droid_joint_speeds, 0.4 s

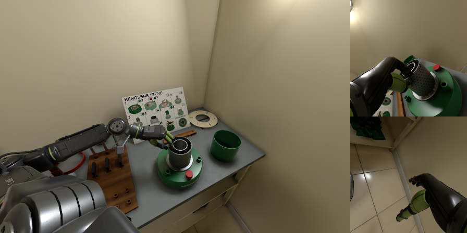R joints -25 13 -1 74 1 -19 0, 224 -325 511, -10 -20 -97, 99 7 -12, 96, tips 15 -12 123, 21 106 124, 4 106 125, -13 107 122, -28 104 102. L joints -43 69 40 128 115 -40 -47, 366 274 1027, 33 -36 -87, -54 69 -49, 7, tips 15 -37 124, 23 -59 125, 8 -58 124, -10 -43 56, -22 -42 51. Torso joints 450. Base. Head 34 35. Camera 92 51 1437, 68 46 -57, 56 -83 0

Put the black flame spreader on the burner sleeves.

[0.00, 0.00, 0.00, -0.01, 0.00, 0.01, 0.00, 0.00, 0.000, 0.000, 0.000, 0.000, 0.000, 0.000, 0.000, 0.000, 0.000, 0.000, 0.000, 0.000, 0.000, 0.000, 0.000, 0.00, 0.06, 0.30, 0.05, 0.03, -0.15, 0.26, 0.89, 0.000, 0.005, 0.000, 0.002, 0.003, 0.000, -0.003, -0.003, 0.001, 0.000, 0.004, 0.011, 0.001, 0.006, 0.013, 0.002, 0.000, 0.000, 0.000, 0.00, 0.00]
